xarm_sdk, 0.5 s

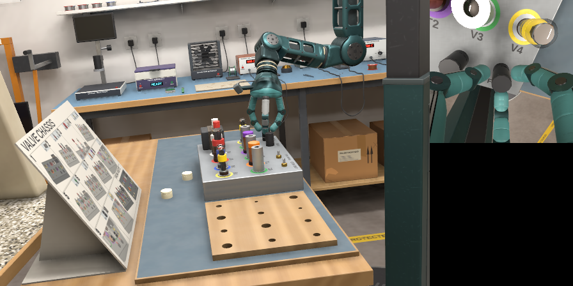R 224 278 99, 6 7 -100, 48 -88 -3, 29, tips 0 -24 152, 19 11 153, -20 11 153. Base. Camera -509 1491 452, 59 -77 -26, -81 -58 -10
arm.set_servo_cartesian([224.0, 277.9, 99.3, -178.0, -5.1, 28.2])
arm.set_gripper_position(168)
arm.move_thumb(0.0, -23.8, 152.3)
arm.move_index(19.0, 11.0, 152.5)
arm.move_middle(-19.8, 11.4, 152.7)
base.move(0.0, 0.0, 0.0)

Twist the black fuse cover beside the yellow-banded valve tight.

arm.set_servo_cartesian([224.6, 277.6, 99.1, -180.1, -5.2, 53.1])
arm.set_gripper_position(37)
arm.move_thumb(0.0, -14.8, 152.5)
arm.move_index(15.4, 9.5, 152.8)
arm.move_middle(-15.9, 9.8, 153.1)
base.move(-0.1, 0.0, 0.0)
